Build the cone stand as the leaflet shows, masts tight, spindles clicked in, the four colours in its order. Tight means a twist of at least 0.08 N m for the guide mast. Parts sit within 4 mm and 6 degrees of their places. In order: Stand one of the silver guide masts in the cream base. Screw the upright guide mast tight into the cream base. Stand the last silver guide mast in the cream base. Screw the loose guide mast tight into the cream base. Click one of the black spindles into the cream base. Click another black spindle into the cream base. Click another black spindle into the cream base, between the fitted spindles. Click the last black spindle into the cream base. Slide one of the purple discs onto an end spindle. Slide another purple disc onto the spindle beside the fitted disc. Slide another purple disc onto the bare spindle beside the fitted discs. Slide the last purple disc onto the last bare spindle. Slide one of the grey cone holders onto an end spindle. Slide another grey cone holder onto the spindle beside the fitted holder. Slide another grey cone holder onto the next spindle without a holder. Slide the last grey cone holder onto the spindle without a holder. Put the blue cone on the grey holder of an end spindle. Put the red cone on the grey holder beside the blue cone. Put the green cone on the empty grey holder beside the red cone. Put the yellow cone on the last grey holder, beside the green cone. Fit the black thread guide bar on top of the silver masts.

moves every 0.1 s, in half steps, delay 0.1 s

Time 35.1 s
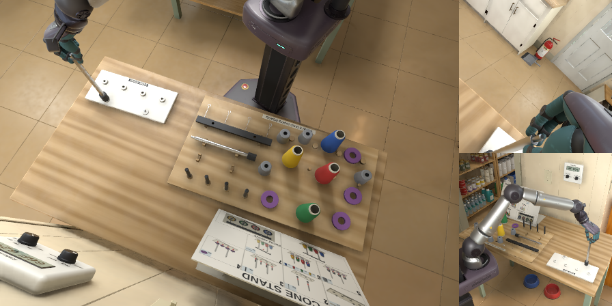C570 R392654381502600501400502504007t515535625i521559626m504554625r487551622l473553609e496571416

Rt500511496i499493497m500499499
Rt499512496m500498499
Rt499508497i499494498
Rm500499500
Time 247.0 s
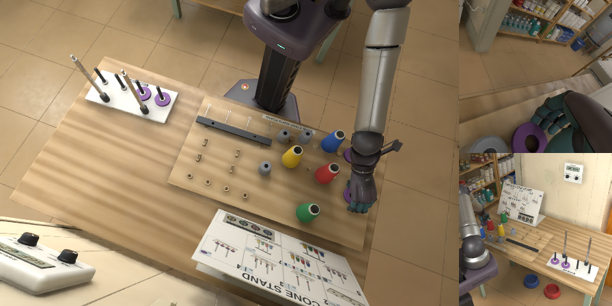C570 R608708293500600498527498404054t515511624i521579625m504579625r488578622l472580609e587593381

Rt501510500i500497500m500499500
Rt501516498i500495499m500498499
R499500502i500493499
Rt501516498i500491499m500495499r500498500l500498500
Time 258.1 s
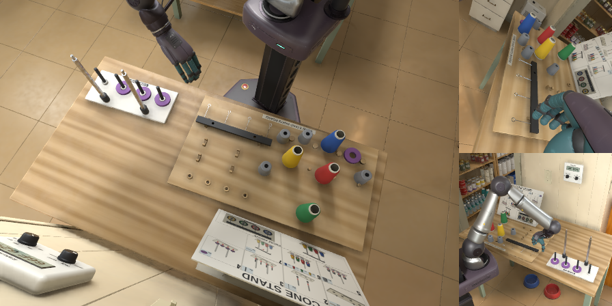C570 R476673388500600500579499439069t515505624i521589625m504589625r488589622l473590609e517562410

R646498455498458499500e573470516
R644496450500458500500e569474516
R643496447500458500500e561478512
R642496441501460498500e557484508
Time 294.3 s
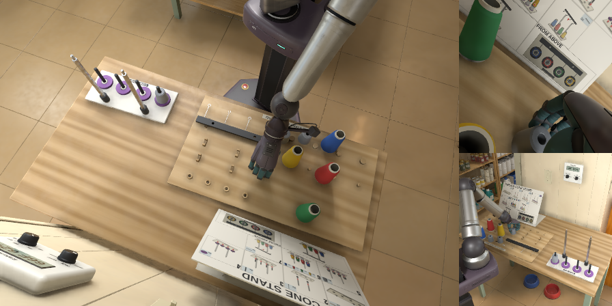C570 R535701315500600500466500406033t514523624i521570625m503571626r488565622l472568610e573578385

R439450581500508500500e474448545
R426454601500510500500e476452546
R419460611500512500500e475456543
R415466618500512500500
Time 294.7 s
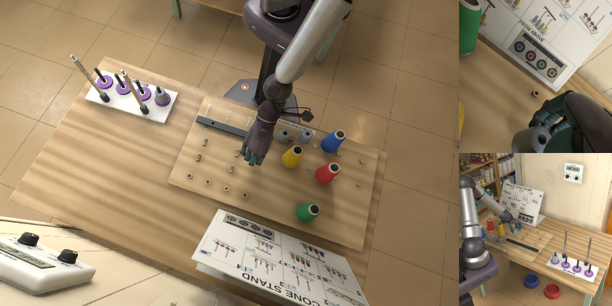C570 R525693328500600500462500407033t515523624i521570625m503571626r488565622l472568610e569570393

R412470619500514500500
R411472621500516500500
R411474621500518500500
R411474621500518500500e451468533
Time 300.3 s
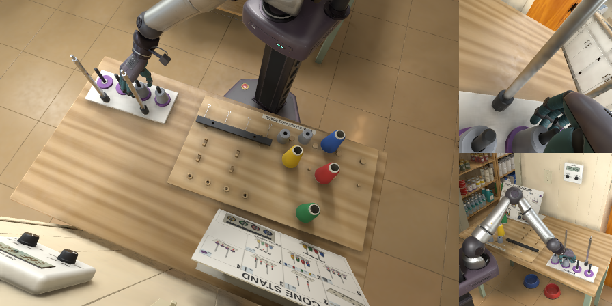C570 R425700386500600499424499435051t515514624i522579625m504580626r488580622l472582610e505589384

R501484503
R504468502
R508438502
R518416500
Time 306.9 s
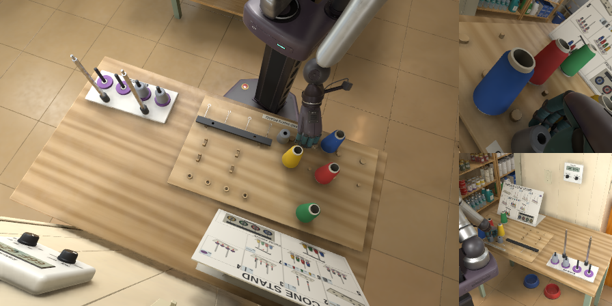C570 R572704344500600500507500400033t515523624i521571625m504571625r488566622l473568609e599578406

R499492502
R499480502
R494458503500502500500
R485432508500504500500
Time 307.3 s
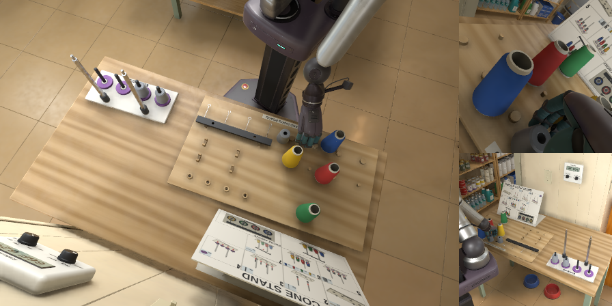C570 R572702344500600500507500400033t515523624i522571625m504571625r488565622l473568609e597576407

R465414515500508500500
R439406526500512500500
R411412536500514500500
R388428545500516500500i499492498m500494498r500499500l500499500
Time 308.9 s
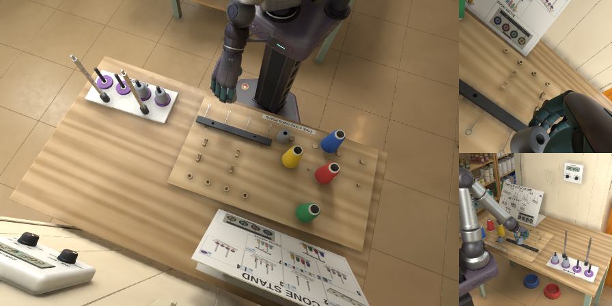C570 R500677371501600500465501407032t516523624i521570625m504570625r488564622l473567609e552553418

R359492557500528500500
R358492554499528502500e449530425
R357490551499526502500e443534424
R357490549499526502500
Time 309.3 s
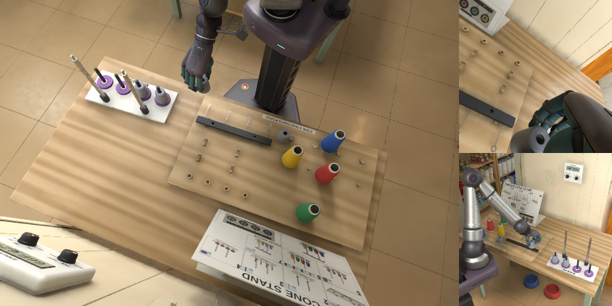C570 R478676379500600500451500413032t516523624i521570625m504570625r488564622l473567609e545557407

R356490546500526500500
R357492544500526500500
R356492541502524501500e417548447
R356492537502524501500e414552452
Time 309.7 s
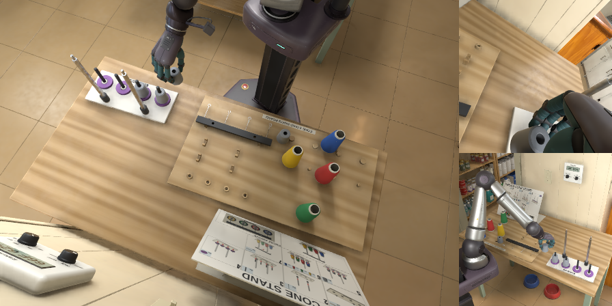C570 R455675386501600500439501421032t516523624i521570625m504570625r488564622l473567609e532564398

R354490532500522500500e411556458
R353490526499520502500e409558467
R353492522499520502500e407562476
R354498520499518502500e406564482
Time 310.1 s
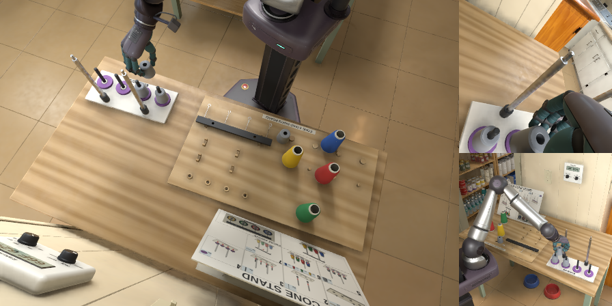C570 R431673390501600501430501428032t516523624i521570625m504570625r488564622l473567609e518573392

R362504517499516502500e406566489
R376514516499514502500e411566493
R403522512499510502500
R437530508499508502500
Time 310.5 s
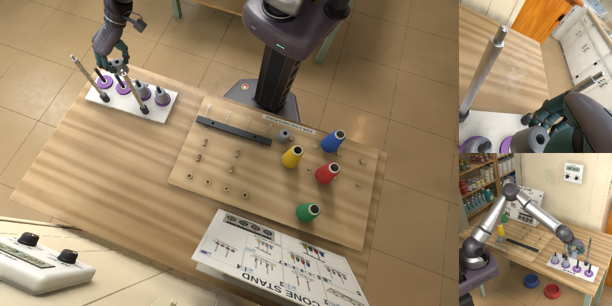C570 R411675392501600501425501434032t516523624i521570625m504570625r488564622l473567609e504583390

R466526505
R486518501
hold
hold
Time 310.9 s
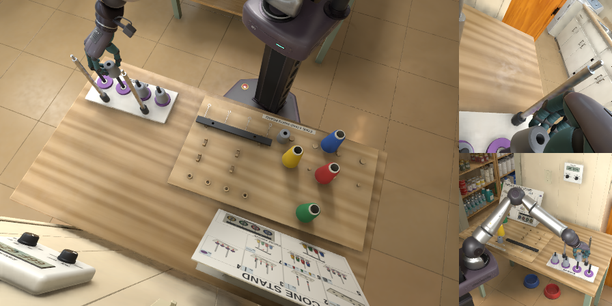C570 R406679393500600500423501436032t516523624i521570625m504570625r488564622l473567609e500587390

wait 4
R504498502
R505498503
hold
R504498502
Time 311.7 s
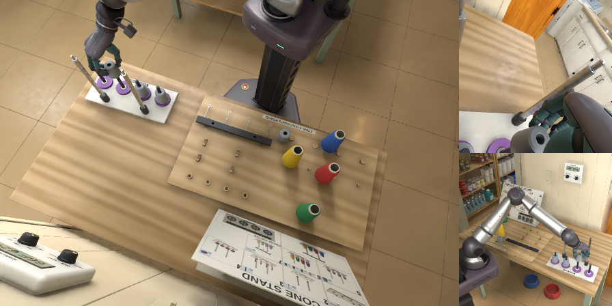C570 R406679393500600500423500436032t516523624i521570625m504570625r488564622l473567609e500587390

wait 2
R502500501
R504504502497500501500
R504512502496500503500
R504518502
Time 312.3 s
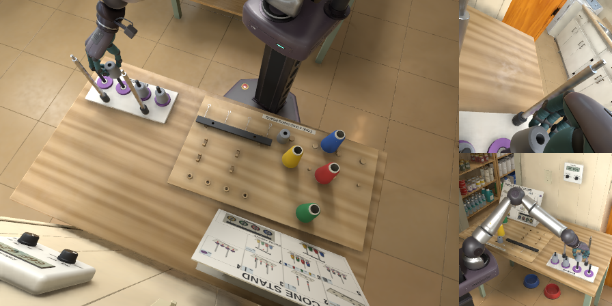C570 R407679393500600499424499436032t516523624i521570625m504570625r488564622l473567609e500587390

R502524501
R501526503
R501528503
R502528501
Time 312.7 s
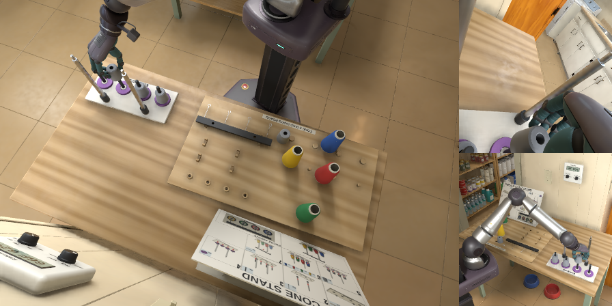C570 R407683393499600499424499436032t516523624i521570625m504570625r488564622l473567609e498588390

R502528501
R502528501
R501526503
R502526501e490520493
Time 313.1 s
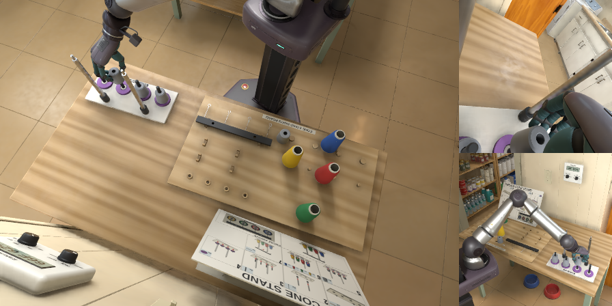C570 R407688393499600499423499436032t516523624i521570625m504570625r488564622l473567609e497590390

R502526501
R502528501
R502528501
R502528501
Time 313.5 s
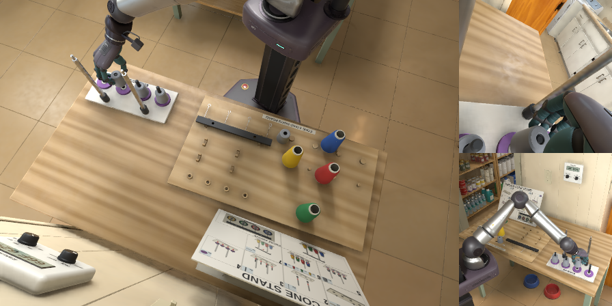C570 R407693393499600499424499436032t516523624i521570625m504570625r488564622l473567609e495593389

R502528501
R502526501
R502524501
R502520501t500509499i499494499m501496500
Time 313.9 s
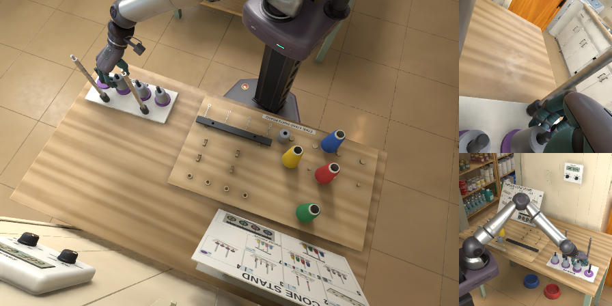C570 R407697393499600499423499436032t515523624i521570625m504570625r488564622l473567609e494595389

Rt500503500i500498500m500499500
Rt500499500i500501500m500501500r500501500l500501500
Rt500497500i500503500m500503500r500504500l500504500
Rt501495500i500505500m500505500r500506500l500506500
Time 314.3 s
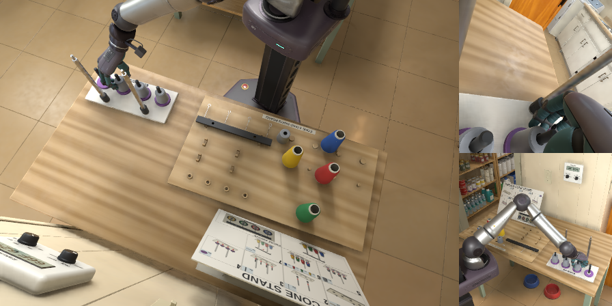C570 R407699392499600499424499436036t515521624i521572625m504572626r488566622l473568610e493596389

Rt500492500i500508500m500509500r500511500l500515500
Rt500494500m500506500r500512500l500511500
Rl500508499
hold
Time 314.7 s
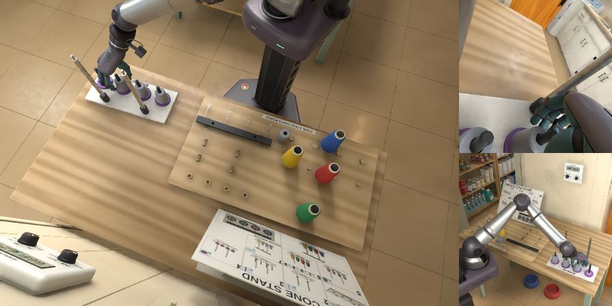C570 R407699392499600499424499436051t515514624i521579625m504580626r488579622l473581609e493596389

R501492503
R502478501
R504456500
R509430500e530464500
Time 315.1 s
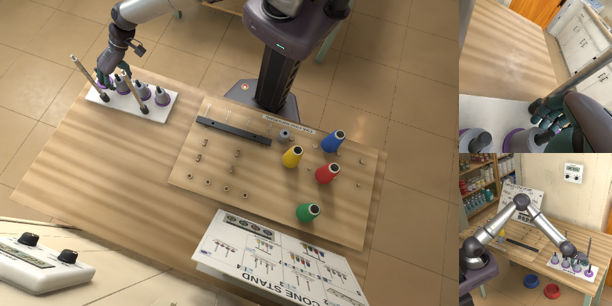C570 R407696392499600499423498436051t515514624i521580625m504580626r488580622l473583609e494594389

R525410500e547448500
R548396496e568432500
R579402492500498500500
R608422489
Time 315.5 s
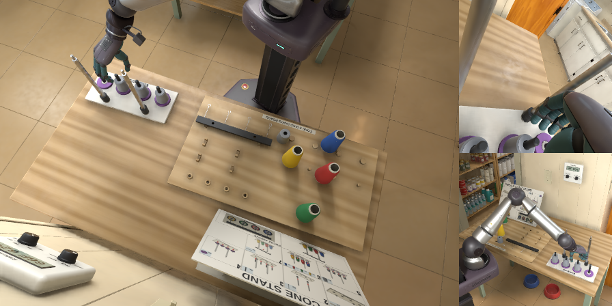C570 R413682392499600499424498436051t515514624i521580625m504580626r488580622l473583609e503584389

R629450487501498498500
R642474484e613430512
R646490480501498498500e611438516
R649498475e611444520
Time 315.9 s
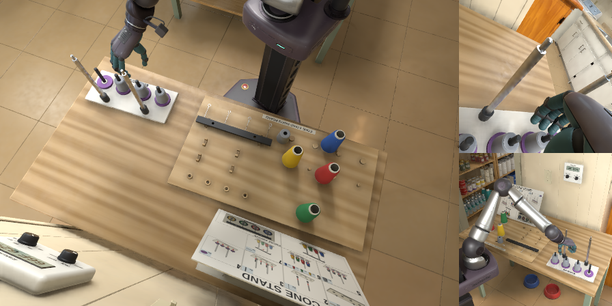C570 R433675389499600499424498435051t515514624i521580625m504580626r488580622l473583609e521572392

R647500469501498498500
R648502465
R645504461501498498500
R642504458
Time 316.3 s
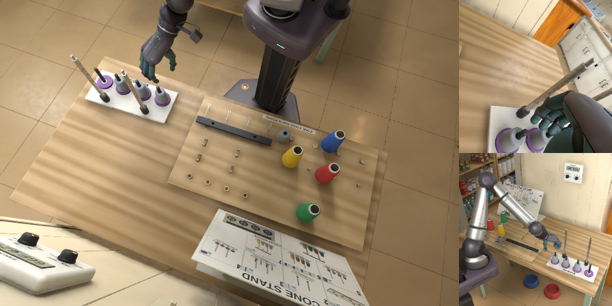C570 R457675384499600499424498434051t515514624i521580625m504580626r488580622l473583609e539563398

R641504455501496498500e595462564
R641504452
R640502450
R639502447
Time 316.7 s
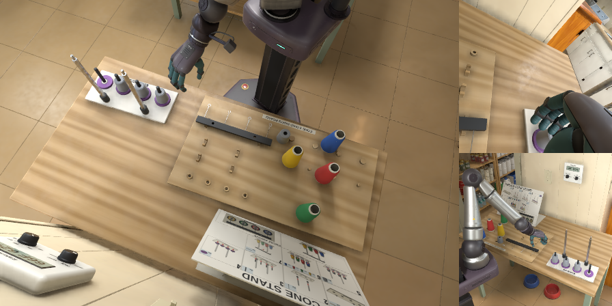C570 R479676376499600499425499433051t515514624i521580625m504580626r488580622l473583609e553557408

R637502446501498498500
R636504443
R636504443
R636504443501498498500
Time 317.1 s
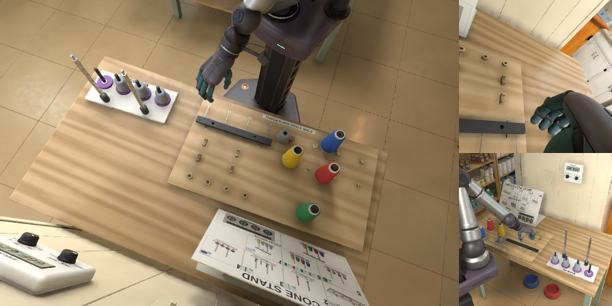C570 R501676366499600500426499433051t515514624i521580625m504580626r488580622l473583609e564555417

R638502444
R636502443e541502529
R636506443500498500500e544508514
R637510441500496500500e547514500
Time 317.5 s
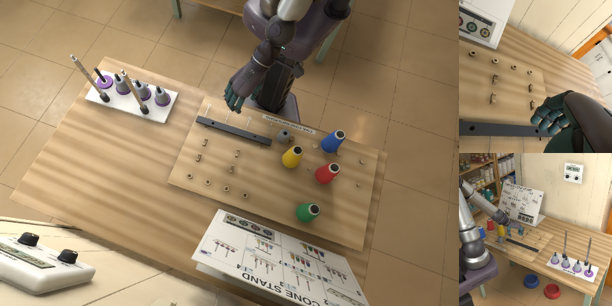C570 R522677357500600500426500433051t515514624i521580625m504580626r488580622l473583609e571555423

R636520443e549520489
R634528444e546524477
R620540448
R601552458
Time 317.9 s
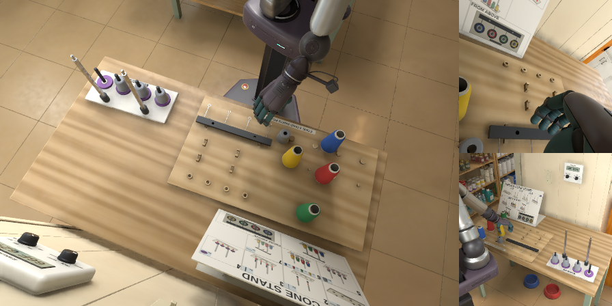C570 R543681348499600500427499431051t515514624i521580625m504580626r488580622l473583609e579559420

R572558470
R542556484
R520542492
hold
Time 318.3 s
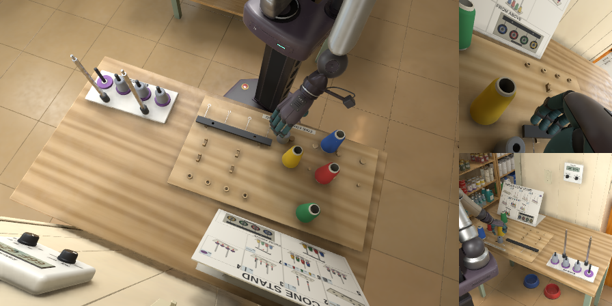C570 R553689344499600500427500432051t515514624i521580625m504580626r488580622l473583609e588566413

hold
hold
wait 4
R496500503
hold
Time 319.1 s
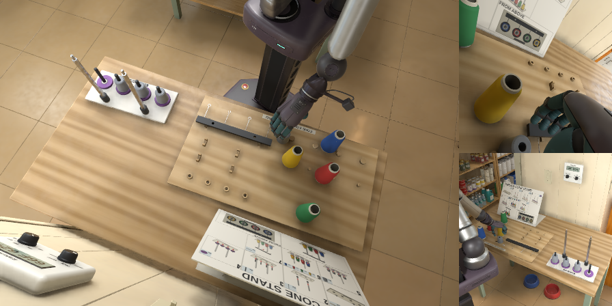C570 R553691344500600500427500431051t515514624i521580625m504580626r488580622l473583609e589567412

hold
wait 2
R499504502
R499512502
R499526502499498497500
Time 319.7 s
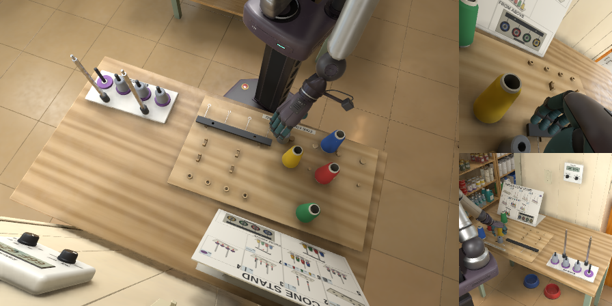C570 R553691344500600500427500431051t515514624i521580625m504580626r488580622l473583609e590568412

R499536502
R498544504
R498544504500500500500t500506500i500495500m500494500r500495500l500494500
R498538504
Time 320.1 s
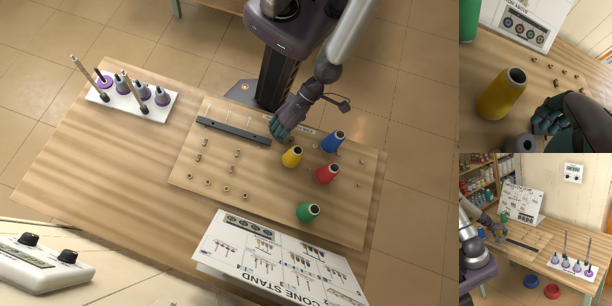C570 R553697344501600500428500431051t515514624i521580625m504579626r488580622l473582609e595573408

R499530502i500495500m500494500r500495500l500494500
Rt500504500i500495500m500494500r500495500l500494500
R499508502500502500500t500503500i500495500m500494500r500495500l500494500
Rt500503500i500495500m500494499r500495500l500494500
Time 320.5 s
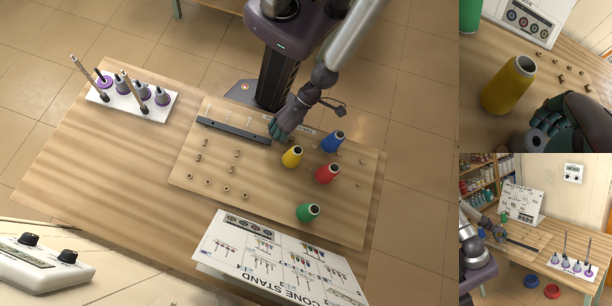C570 R553702344500600500428500431037t515520624i521572625m504571626r488573622l472574609e599577407

R499500502500500500500t500504500i500495500m500499499r500495500l500495500
Rt500499500i500495500r500495500l500495500
Rt500503500i500499500m500498500r500495500
Rt500509499i500497499m500496500
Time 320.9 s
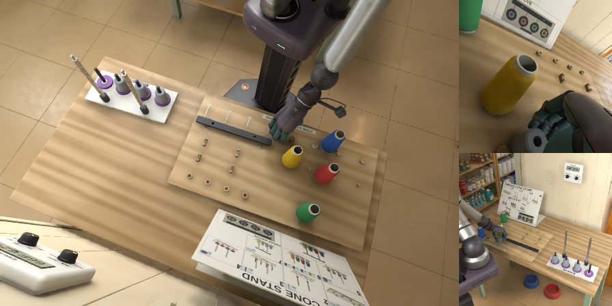C570 R553702344500600500428500431034t515520625i521569626m504569625r488566622l472567609e599577406

Rt501512498i499496499
Rm500497499
Rt501512498i500494499m500495499r500497500l500497500
R499492502t500511498m501494498
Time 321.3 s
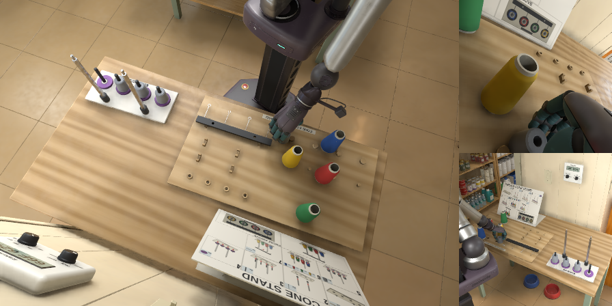C570 R553702344500600500428500431032t515522624i521569626m504569626r488564622l472566609e599577407

R499480502l500498500
R494456503e464458522
R486432509
R465414515500502500500
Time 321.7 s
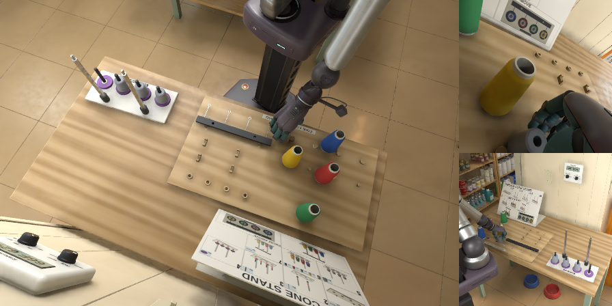C570 R553698344500600500428500431032t515522625i522568626m504568626r488561622l472563609e594572409

R439406529
R410412541500504500500
R388426549500504500500t501512497i499493498e407438552
R375446556500506500500t501513497m500494498e422454540
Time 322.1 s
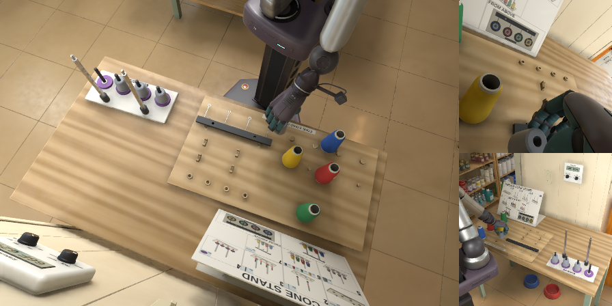C570 R543684348500600500427500432032t515522625i522568626m504568626r488561622l472563609e578559418

R370462558500506500500e435468529
R366474560500506500500t501515497i499492498e444478516
R364482561500506500500m500493498e451486503
R363486563500508500500e452490493
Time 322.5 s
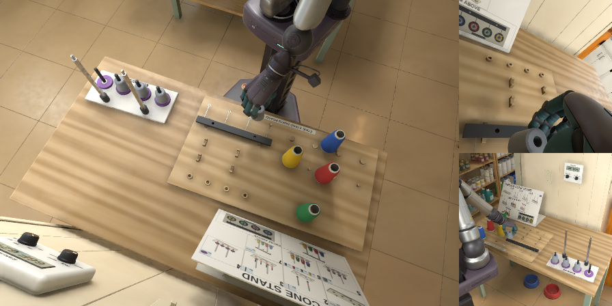C570 R522678356501600500425501434031t515522624i521568625m504568626r488561622l472563609e568555421

R361488562500508500500i500492498
R361490562500508500500
R361490562500508500500
R361490562499508502500
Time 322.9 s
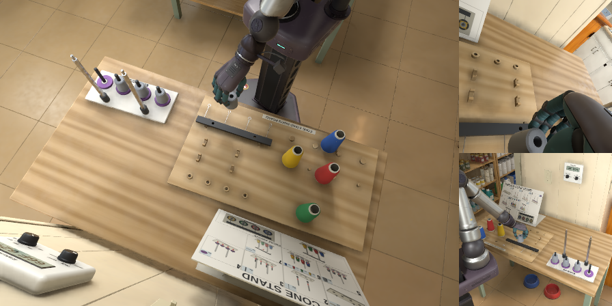C570 R500676366501600500422501437031t515522624i521568625m504568626r488561622l472563609e558553419

R363490563499508502500e419498491
R363490563e422502486
R361488562500508500500e424508478
R359488561500508500500
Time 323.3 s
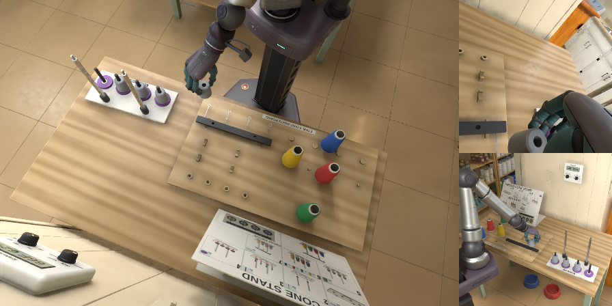C570 R479675375501600500420500440031t515522624i521568625m504568626r488561622l472563609e546554416

R360490559500508500500
R359490557500508500500
R360490555500508500500
R357490551499508502500
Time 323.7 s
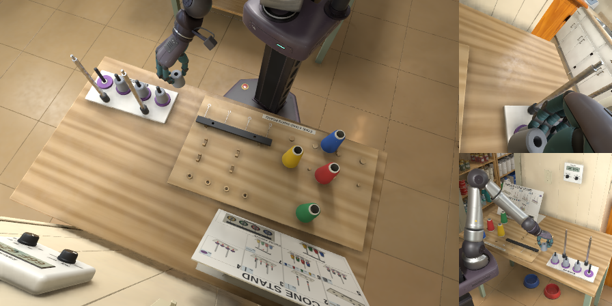C570 R456673384501600500417501444031t515522624i521568625m504568626r488561622l472563609e535558408

R358490550499508502500e413548447
R356490546499506502500
R356490541500506500500
R354490536500506500500
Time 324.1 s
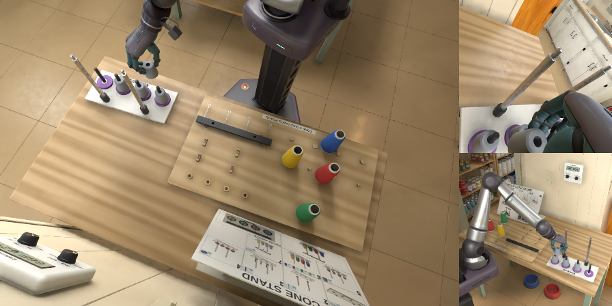C570 R433672391501600500415501447031t515522624i521568625m504568626r488561622l472563609e520566400

R354492532500506500500e400568474
R354494529499506502500e401572482
R354498524499506502500
R362504522
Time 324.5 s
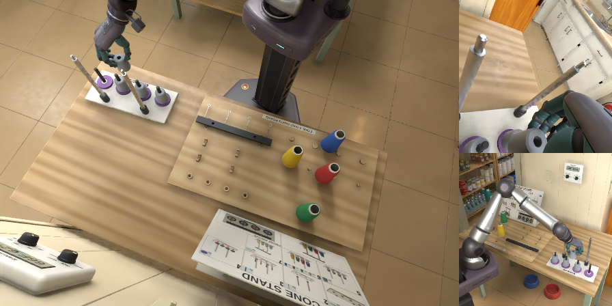C570 R410671395501600500414501449031t515522624i521568625m504568626r488561622l472563609e504577396

R376514520499504502500
R403522517
R437528512
R466526505499502502500
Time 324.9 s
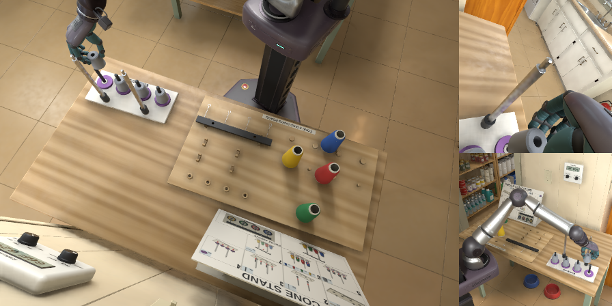C570 R391673398501600500413501451031t515522624i521568625m504568626r488561622l472563609e491588398

hold
hold
hold
hold
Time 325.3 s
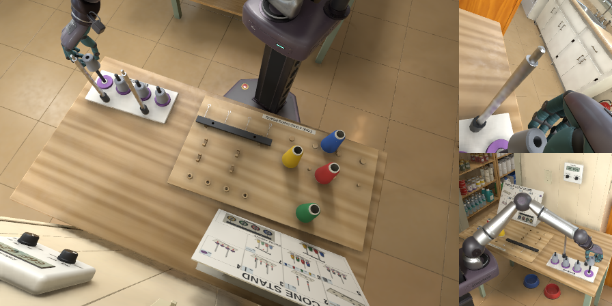C570 R388676398501600500412501452031t515522624i521568625m504568626r488561622l472563609e489590399

hold
hold
R504498502
R504498500
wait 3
